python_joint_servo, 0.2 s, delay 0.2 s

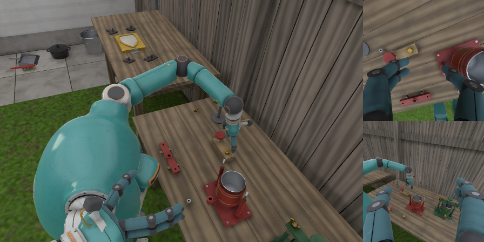R joints 26 76 90 143 -54 83 -63, 186 -252 1336, 77 63 -10, 64 -74 21, 126, tips 0 -75 146, 12 74 147, -12 74 147. L joints 97 61 -78 99 -94 83 -35, 529 198 968, 18 8 -98, -8 -99 -9, 67, tips 0 47 146, 12 -37 147, -12 -37 147. Torso joints 468. Base. Camera 205 -512 1794, 9 71 -70, 100 -8 5
right.servo_j([0.449, 1.326, 1.566, 2.503, -0.947, 1.450, -1.096])
right.gripper.move(0.126)
right.move_thumb(0.000, -0.075, 0.146)
right.move_index(0.012, 0.074, 0.147)
right.move_middle(-0.012, 0.074, 0.147)
left.servo_j([1.693, 1.061, -1.365, 1.726, -1.646, 1.455, -0.612])
left.gripper.move(0.067)
left.move_thumb(0.000, 0.047, 0.146)
left.move_index(0.012, -0.037, 0.147)
left.move_middle(-0.012, -0.037, 0.147)
torso.move(0.468)
base.move(0.000, 0.000, 0.000)

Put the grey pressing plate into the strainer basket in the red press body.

right.servo_j([0.447, 1.321, 1.562, 2.506, -0.949, 1.450, -1.097])
left.servo_j([1.591, 1.307, -1.390, 1.789, -1.770, 1.311, -0.618])
left.gripper.move(0.041)
left.move_thumb(0.000, 0.030, 0.146)
left.move_index(0.012, -0.024, 0.147)
left.move_middle(-0.012, -0.025, 0.147)
torso.move(0.469)
